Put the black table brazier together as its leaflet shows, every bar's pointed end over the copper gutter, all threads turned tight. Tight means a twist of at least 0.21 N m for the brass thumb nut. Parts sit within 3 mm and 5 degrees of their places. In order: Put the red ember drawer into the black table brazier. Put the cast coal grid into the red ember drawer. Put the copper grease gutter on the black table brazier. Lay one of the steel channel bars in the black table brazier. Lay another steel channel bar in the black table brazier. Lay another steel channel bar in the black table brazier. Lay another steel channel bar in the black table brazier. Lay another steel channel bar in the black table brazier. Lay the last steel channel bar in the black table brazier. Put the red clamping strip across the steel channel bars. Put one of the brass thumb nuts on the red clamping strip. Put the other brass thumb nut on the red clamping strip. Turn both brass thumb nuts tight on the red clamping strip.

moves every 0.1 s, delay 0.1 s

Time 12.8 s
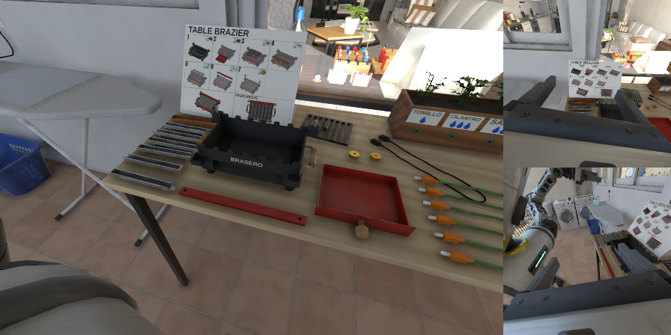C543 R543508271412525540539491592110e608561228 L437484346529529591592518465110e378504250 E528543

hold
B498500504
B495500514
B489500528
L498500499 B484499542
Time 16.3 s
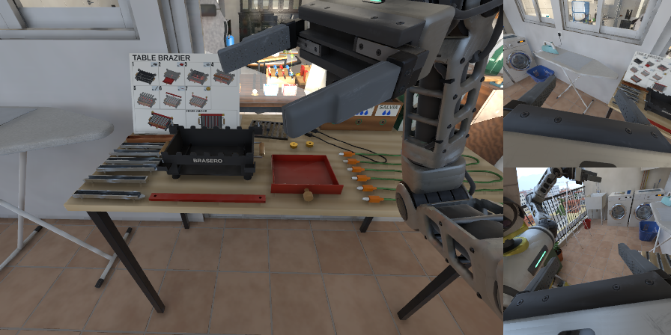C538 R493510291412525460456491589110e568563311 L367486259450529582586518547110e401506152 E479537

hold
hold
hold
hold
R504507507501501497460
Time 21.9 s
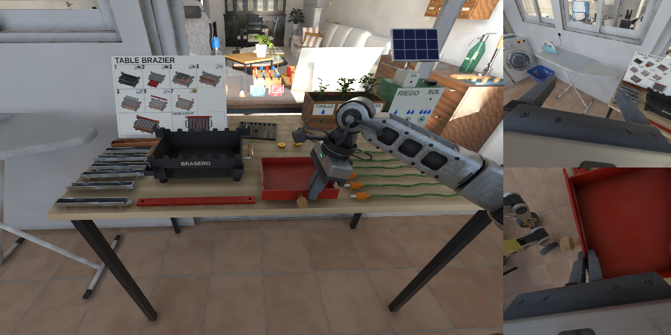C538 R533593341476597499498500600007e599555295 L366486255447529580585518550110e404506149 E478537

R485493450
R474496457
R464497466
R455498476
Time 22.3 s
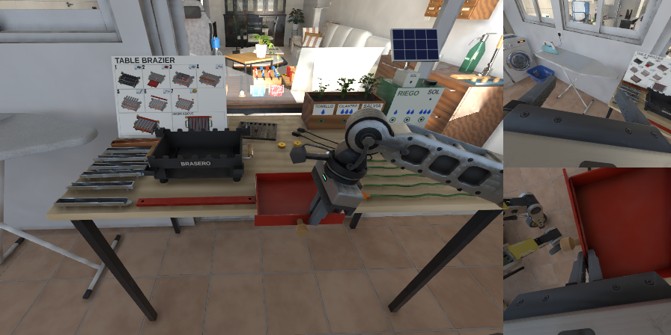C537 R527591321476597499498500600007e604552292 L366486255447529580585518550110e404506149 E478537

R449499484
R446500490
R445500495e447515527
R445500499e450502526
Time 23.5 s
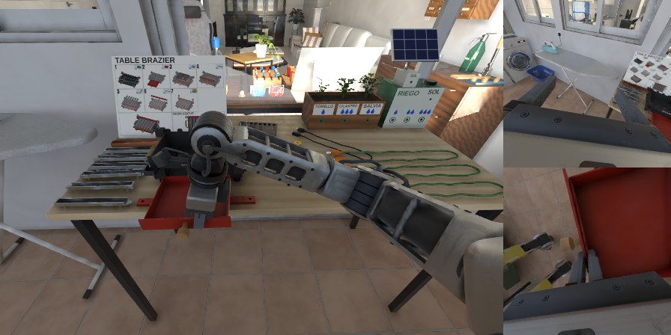C538 R467592323476597499497501600007e548564316 L366486255447529580585518550110e404506149 E477537

hold
hold
hold
R500499503
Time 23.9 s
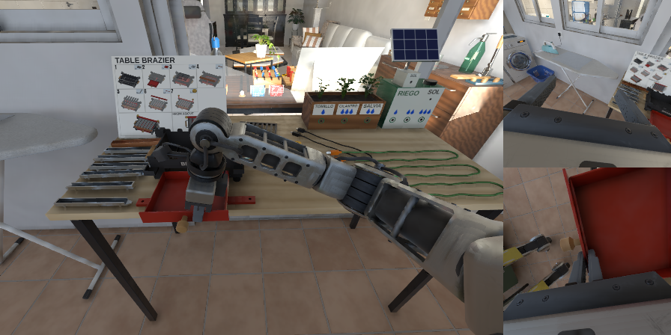C538 R466592326476597499497500600007e547563316 L366486255447529580585518550110e404506149 E478537

R500500506
R500500508
R500499509
R500498509
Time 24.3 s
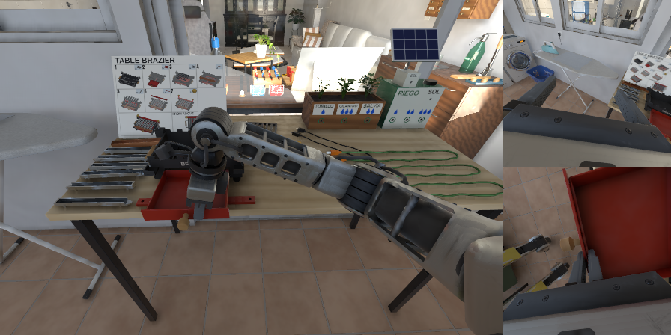C538 R466592329476597499497500600007e547563316 L366486255447529580585518550110e404506149 E478537

R500498509502500500500
hold
hold
R500499500
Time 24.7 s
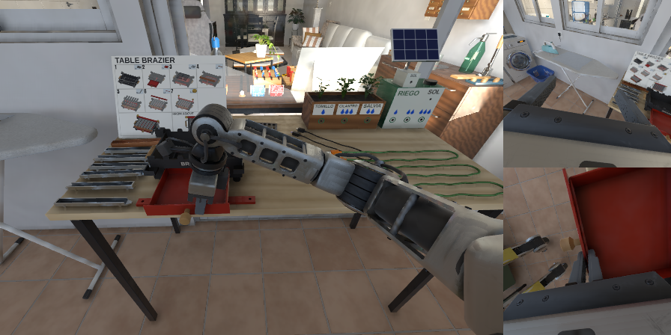C538 R466592331476597500497499600007e546562317 L366486255447529580585518550110e404506149 E478537

hold
R500499502
R499499512
R499499523
R499499528
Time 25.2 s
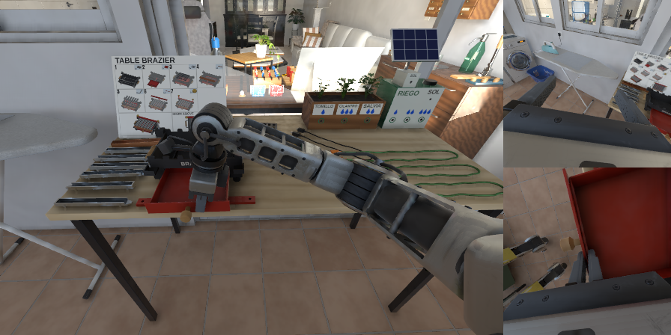C538 R466593335476597500497500600007e546561317 L366486255447529580585518550110e404506149 E477537

R499498529
R499498528
R499498529
R499499528
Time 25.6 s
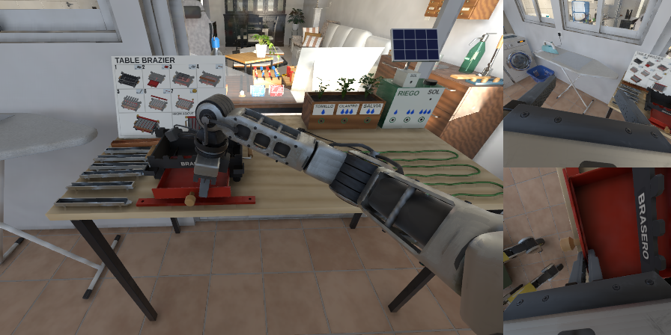C538 R466593347476597500497500600007e543558318 L366486255447529580585518550110e404506149 E478537

R499499528
R499499523
R499499518
R500499510
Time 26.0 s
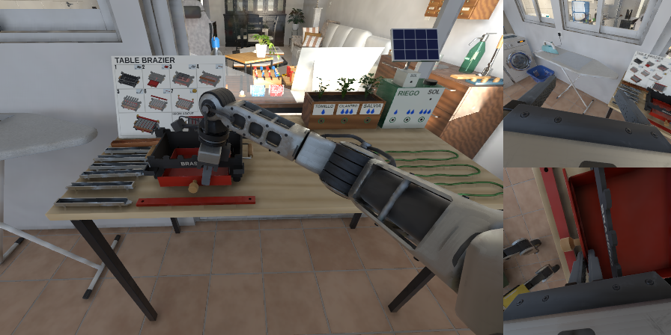C538 R465593358476597500497500600007e538554319 L366486255447529580585518550110e404506149 E478537

hold
hold
hold
R500500500500500500510
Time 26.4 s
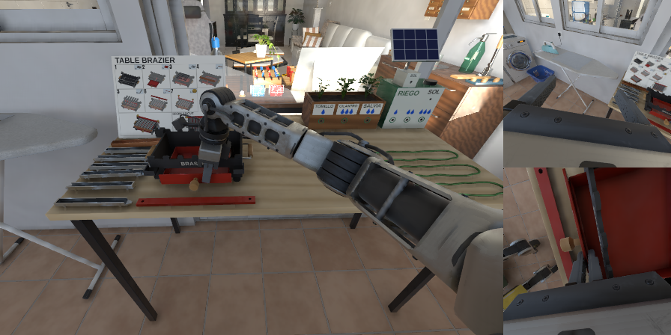C538 R465593359476597500497499600007e537553320 L366486255447529580585518550110e404506149 E477537

R500500500500500500506
hold
hold
R501497500
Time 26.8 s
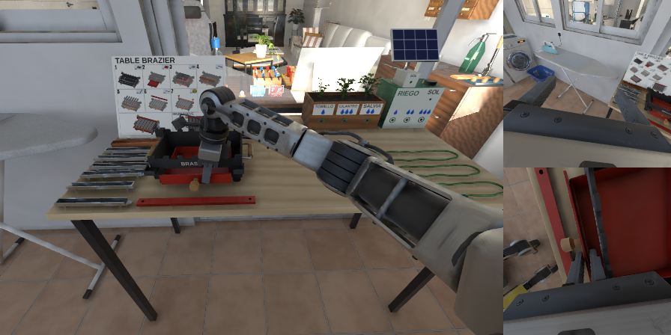C537 R465593360476597500497499600013e537553320 L366486255447529580585518550110e404506149 E478537

R500488500
R498481496
R495480488
R492484479
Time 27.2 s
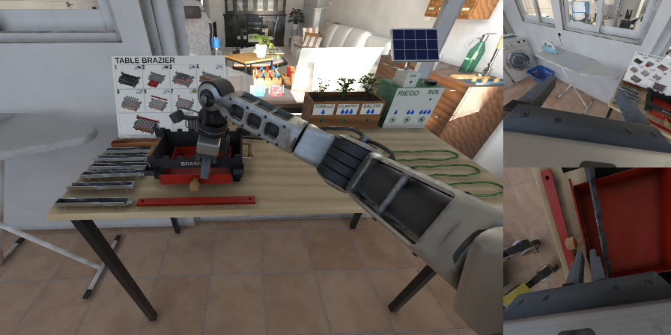C538 R465587358476597500497499600013e537551320 L366486255447529580585518550110e404506149 E477537

R488493469e498508497
R487505467
R490514473
R495519483
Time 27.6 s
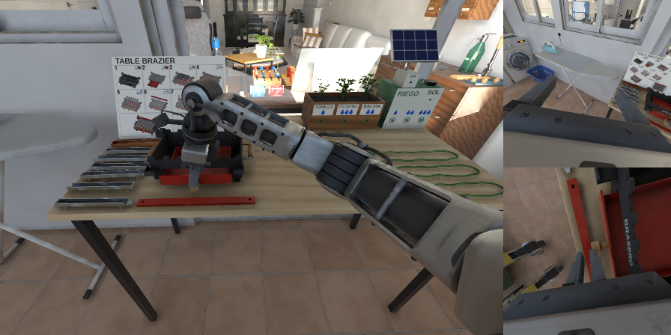C537 R460586346476597500497499600013e537554319 L366487255447529580585518550110e404506149 E478537

R498519492
R500514502
R500508512
R500502518
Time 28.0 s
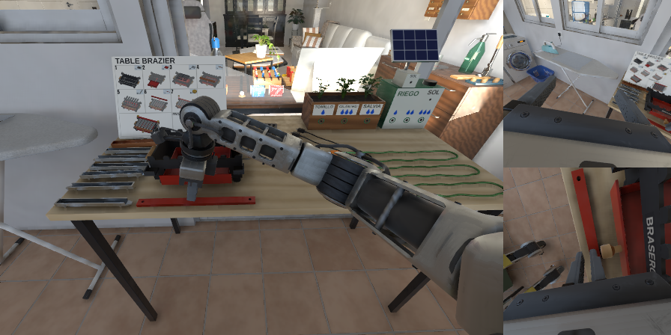C537 R459593344476597500497499600013e537558318 L366486255447529580585518550110e404506149 E478537

R499500519
R499500517
R500500513
R500500508
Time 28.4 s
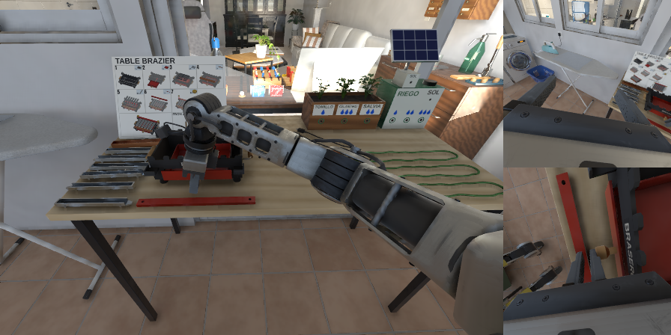C537 R459593351476597500497500600013e535556318 L366486255447529580585518550110e404506149 E477537

R500500503500501500500
hold
hold
R500495501
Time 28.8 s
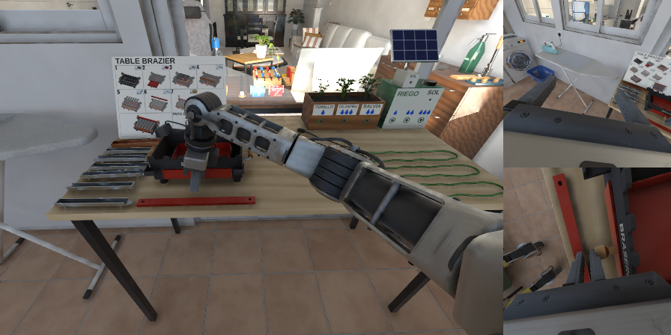C537 R459593352476597499498500600012e534555319 L366486255447529580585518550110e404506149 E478537

R500488500
R500478499
R500469499
R500463499
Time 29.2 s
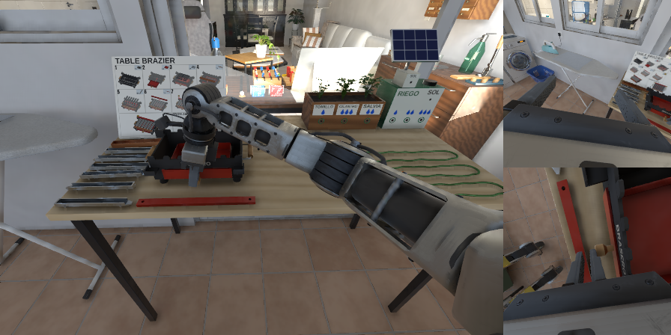C538 R459587352476597500498500600013e534553319 L366486255447529580585518550110e404506149 E478537

R500460500
R500460501
R500463502
R500472502
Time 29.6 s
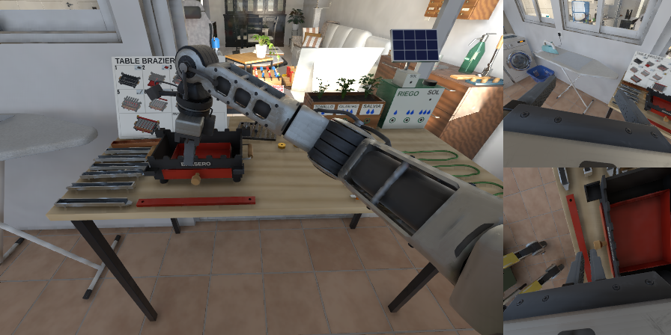C537 R459570352476597500498500600013e532544321 L366486255447529580585518550110e404506149 E478537

R500481501
R500491501
hold
hold
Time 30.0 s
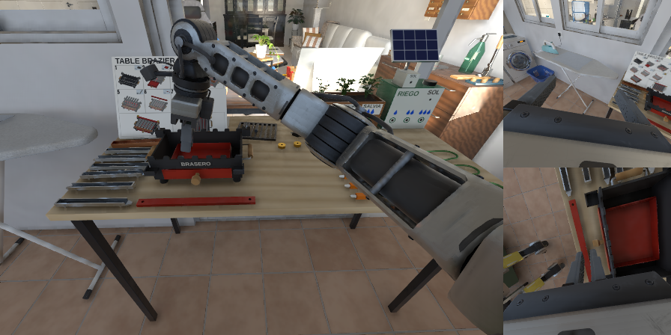C537 R459563353476597500498500600013e530539321 L366486255447529580585518550110e404506149 E477537

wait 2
B502500503
B509500513
B518500528
R498501501 L499501501 B527501543
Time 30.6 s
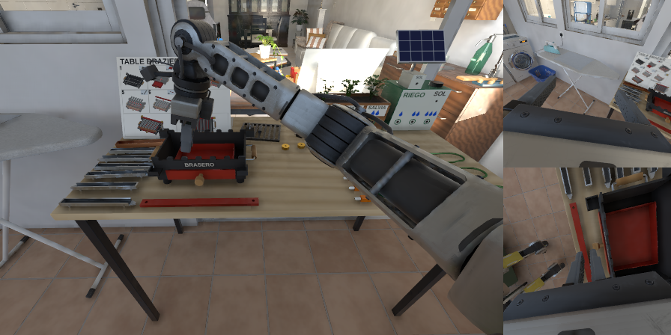C537 R459563353476597500498499600013e532539321 L366486255447528580585518550110e403506149 E477537

L499501500 B534502555
R498500500500499500500 B539502564
L499500500 B543503570
B545503572
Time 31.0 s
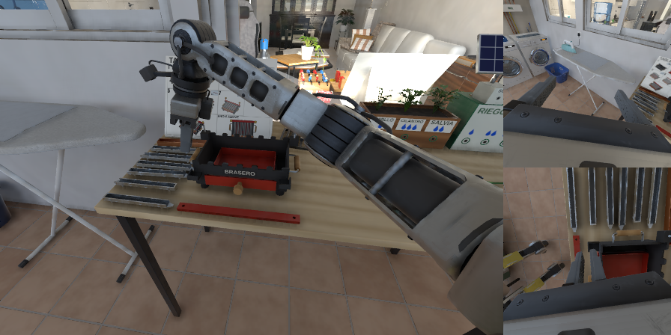C537 R459563353476597500497500600013e534539318 L366487255447529580585518550110e403506149 E477537

B544503572
B542503568
B538502561
B531502551
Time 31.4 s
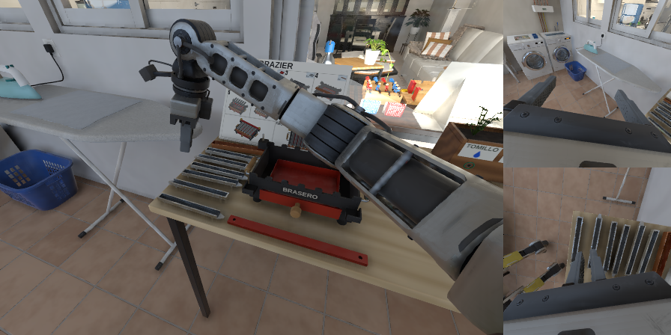C538 R459563353476597499497500600013e533539319 L366486255447529580585518550110e403506149 E478537

B523501539
R501499499 B515501525
L501500500 B507500509
R502500500 L501500501 B509500491
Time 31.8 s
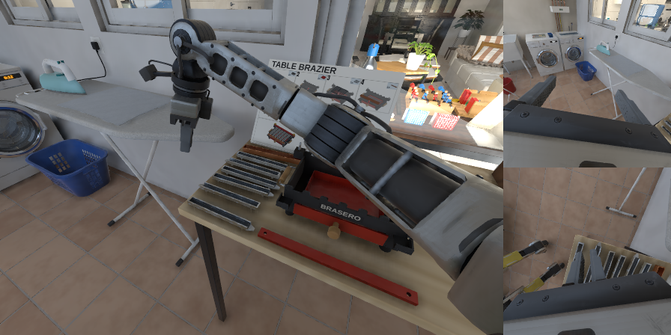C538 R459563353476597500497500600013e531539321 L366486255447529580585518550110e404506148 E478537

B521499473
R501501502500501500500 L500500504 B537498457
B550498445
R501501502 B557497437
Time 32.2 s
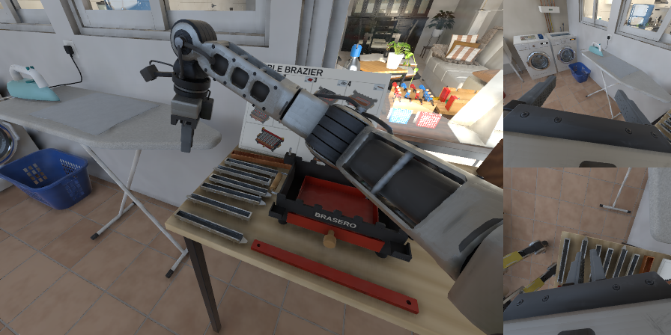C537 R459563353476597500498499600013e529539320 L367486255447529580585518550110e406506144 E478537

L500500501 B557497435
B553497440
B544498450
B531498465
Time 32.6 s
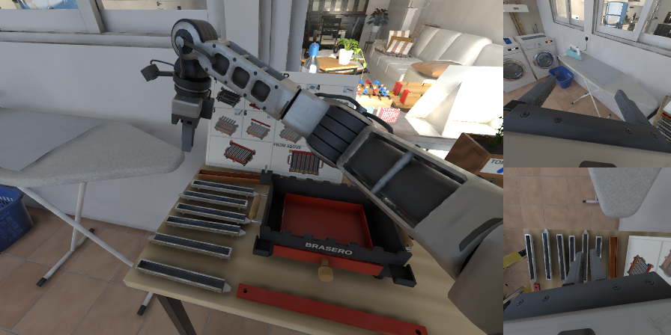C538 R459563353476597500498500600013e530539319 L367486255447529580585518550110e406506144 E478537

L500500497 B515499482
L501499496 B503500491
R499499497 L500499495 B497500485
R499500499 L500500499 B496500471
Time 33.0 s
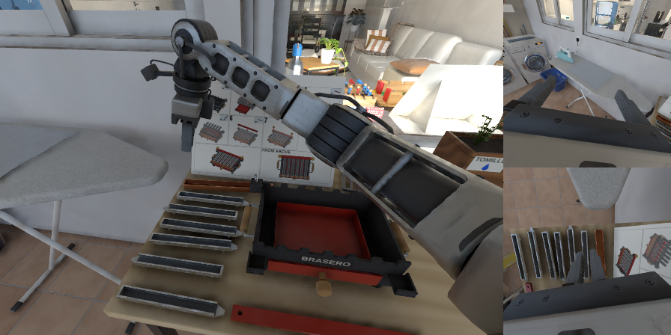C537 R459563353476597500498500600013e530539322 L366486255447529580585518550110e404506149 E478537

R501501501 B497500456
R502500501 L501500502 B497500444
B496501434
B496501429
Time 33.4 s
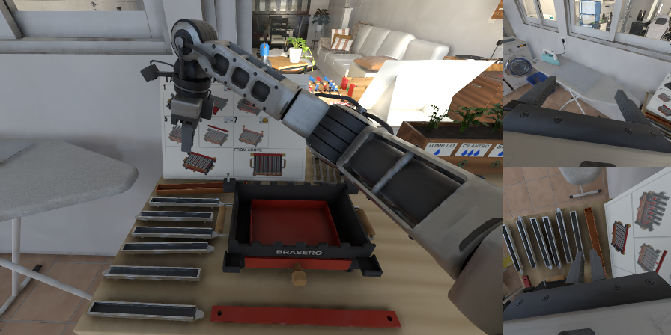C538 R459563353476597500498499600013e528539322 L366487255447529580585518550110e406506147 E478537

R500500500 B496501427
L500500501 B496500428
B496500431
B496500438
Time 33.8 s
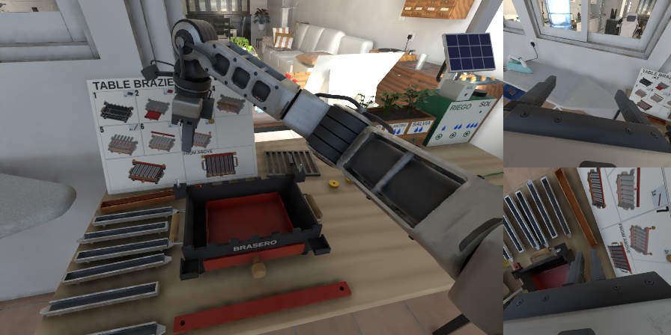C538 R459563353476597500498499600013e528539322 L366487255447529580585518550110e405506147 E478537

R500500500 B497500448
L500500499 B497500461
R499500500 L500500499 B498500474
B499500489
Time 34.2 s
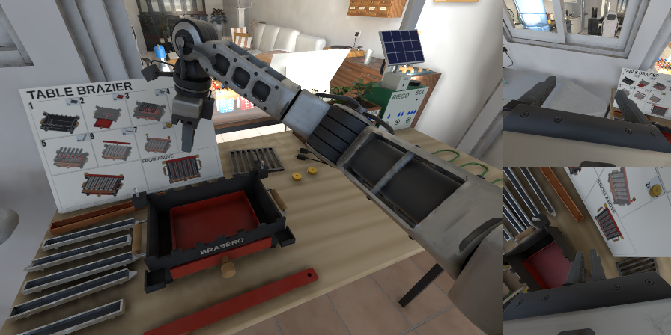C538 R459563353476597500498500600013e530539322 L367486255447529580585518550110e404506148 E477537

R498500499 L499500498
hold
hold
hold
